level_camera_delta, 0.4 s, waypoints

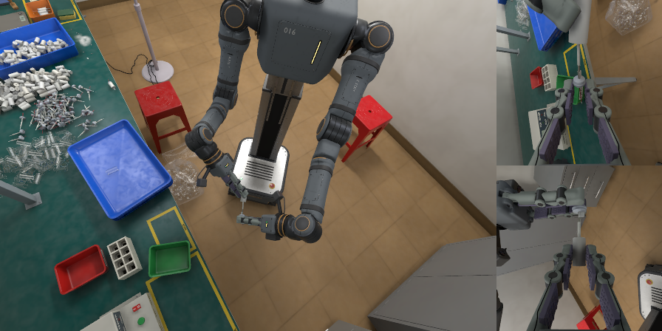R 40 739 273, 59 64 -49, -58 76 29, 18. L 55 771 187, -72 65 24, 69 69 20, 14. Camera 1038, 8 89 45, 100 -9 0

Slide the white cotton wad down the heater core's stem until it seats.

R498510473500499500499 L499500501500500500495
